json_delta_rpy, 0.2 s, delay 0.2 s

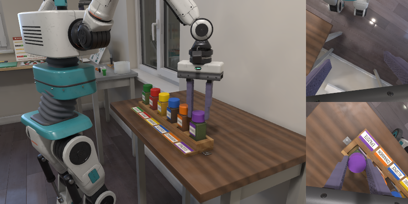R 160 -614 117, 0 -1 -100, -30 95 -1, 42. L 315 140 359, 0 0 -100, -30 95 0, 128. Base. Camera -468 -1007 412, 69 65 -33, 68 -73 -2

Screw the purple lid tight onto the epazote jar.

{"right": {"position": {"x": -0.7, "y": -0.2, "z": 0.8}, "rotation": {"roll": -0.1, "pitch": 0.0, "yaw": -5.2}, "grip": 0.44}}
